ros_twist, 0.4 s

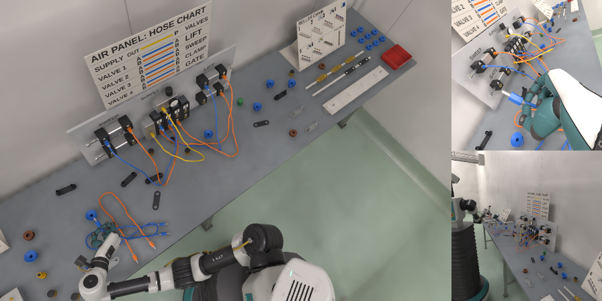R 545 -341 1103, 45 -76 -47, -87 -50 -2, 0, tips 17 37 106, 19 54 108, 7 45 62, -10 43 56, -22 42 51. Base. Camera 251 -63 2301, -16 -41 -90, -98 14 11

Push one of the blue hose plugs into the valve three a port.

twist: {linear: {x: -0.104, y: -0.081, z: 0.230}, angular: {x: -0.09, y: -0.43, z: -0.25}}
gripper: {position: 0.000}
thumb: {thumb_x: 0.000, thumb_y: 0.000, thumb_z: 0.000}
index: {index_x: 0.000, index_y: 0.000, index_z: 0.000}
middle: {middle_x: 0.000, middle_y: 0.000, middle_z: 0.000}
ring: {ring_x: 0.000, ring_y: 0.000, ring_z: 0.000}
little: {little_x: 0.000, little_y: 0.000, little_z: 0.000}
cmd_vel: {linear: {x: 0.000, y: 0.000}, angular: {z: 0.000}}
